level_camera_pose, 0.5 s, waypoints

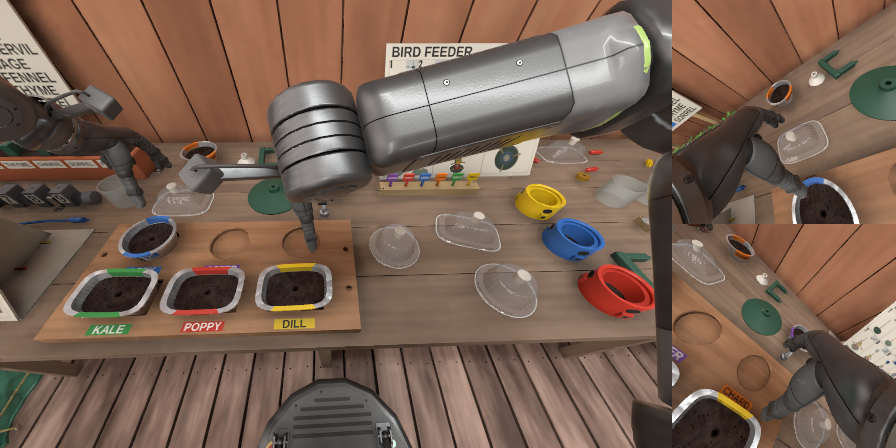R -45 292 255, 0 100 1, -18 -1 98, 96, tips 15 -12 123, 24 105 125, 6 106 126, -10 41 66, -21 39 59. L -359 290 344, 5 100 -1, 14 -2 -99, 96, tips 15 12 123, 24 -106 124, 6 -106 125, -10 -40 66, -21 -39 59. Base. Camera 395, 1 77 63, 100 -1 0
R489573314500600501482499598096t500500500i500500500m500500500r500500500l500500500 L410572336505600499514498401096t500500500i500500500m500500500r500500500l500500500 B500500500

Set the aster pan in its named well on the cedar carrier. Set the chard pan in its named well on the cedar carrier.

R497578358500600500457500590096i500501500r500500499 L406574383500600500538500408096i500499500r500500501
